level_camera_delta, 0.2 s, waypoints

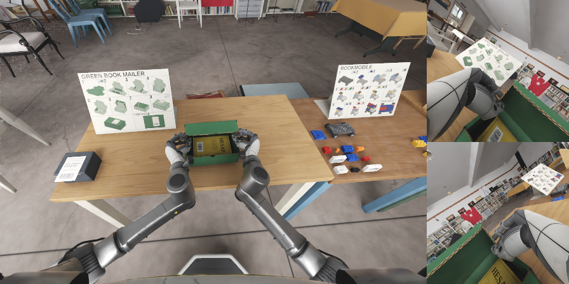R 96 542 488, -58 29 76, 77 -11 63, 7, tips 17 41 134, 26 67 136, 6 61 135, -11 56 131. L -110 542 466, 42 29 86, 88 11 -47, 8, tips 17 -43 132, 25 -69 135, 7 -65 135, -11 -62 131. Base. Head 0 50. Camera 678, 0 77 64, 100 0 0

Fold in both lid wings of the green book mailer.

R501519493505495500493t501509497i498489497m500496498r500500500 L500519493504504501492t500495498i500507498m500502499r500500500 B500500500 E499500
